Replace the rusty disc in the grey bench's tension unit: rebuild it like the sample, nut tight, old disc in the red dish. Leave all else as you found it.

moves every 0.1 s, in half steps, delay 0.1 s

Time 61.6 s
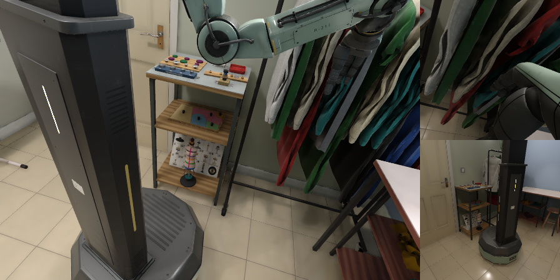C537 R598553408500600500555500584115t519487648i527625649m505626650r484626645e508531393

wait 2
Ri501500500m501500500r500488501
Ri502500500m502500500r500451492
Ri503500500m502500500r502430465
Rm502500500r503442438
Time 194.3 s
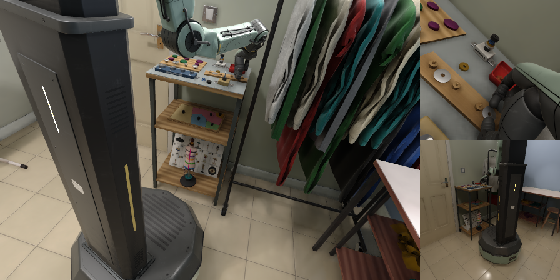C537 R543595508500600500502500600009t522535629i524575631m508552579r486549571e484538420

R500490500
R500492500
Rm500502499r500502498
hold
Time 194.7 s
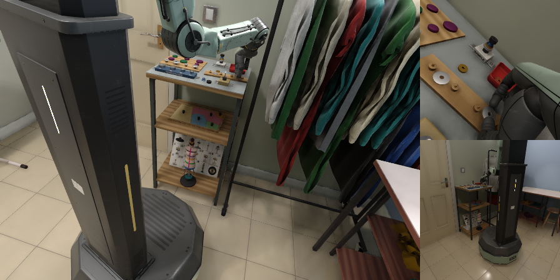C537 R543593507500600500502500600010t522535629i524575631m508553577r486550568e484538420

hold
R500492500
R500482500
R500468500
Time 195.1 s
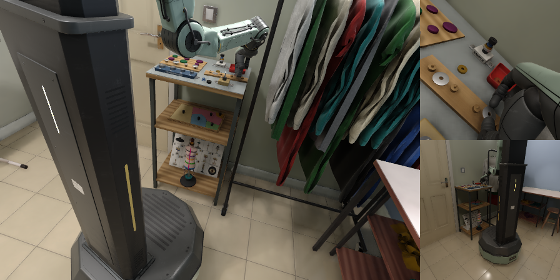C537 R543592508500600500502500600010t522535629i524575631m508555576r486552567e484538420

R499454499500502500500
R490440490500504500500
R480436478500510500500
R463456455499520501500
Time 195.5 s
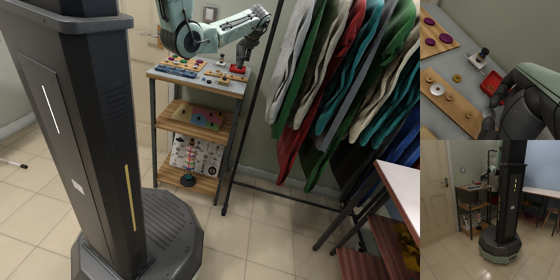C537 R542581506500600500504500600010t522535629i524575631m508555576r486552567e483538419

R448480436499526501500
R445496433500528500500
R451502441500526500500
R463512458499518501500
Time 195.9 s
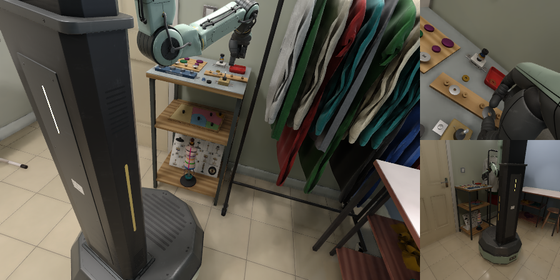C537 R532577493500600501524499597010t522535629i524575631m508555576r486552567e470542408

R477518475499512501500
R490520487
R499516496
R500510497
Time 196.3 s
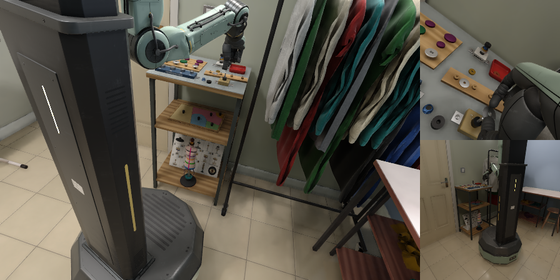C537 R527580488500600500531500595010t522535629i524575631m508555576r486552567e461542400

hold
hold
hold
R500502503
R500506503
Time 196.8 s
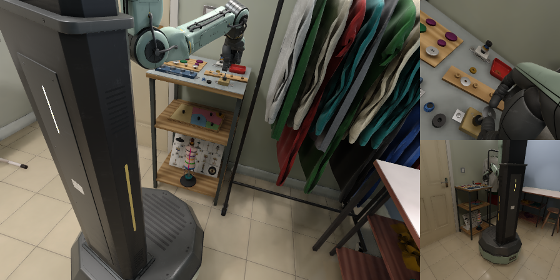C537 R527581487500600500531500595010t522535629i524575631m508555576r486552567e461542400

R500510500
R500512500
R500516500
R500520500
